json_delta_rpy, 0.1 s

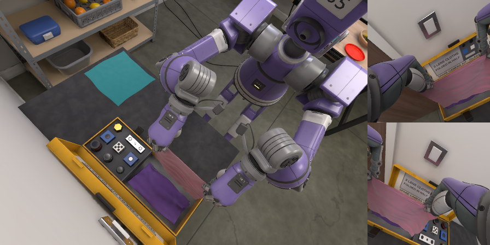R 582 -92 1128, 5 10 -99, 100 1 6, 0, tips 15 43 124, 22 50 126, 7 50 127, -13 47 122. L 581 75 1128, 5 -10 -99, -100 -1 -5, 0, tips 15 -44 124, 23 -51 126, 8 -51 128, -13 -47 122. Base. Camera 745 -28 1663, -44 -13 -89, -64 74 21

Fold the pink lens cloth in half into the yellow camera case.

{"left": {"grip": 0.01}}
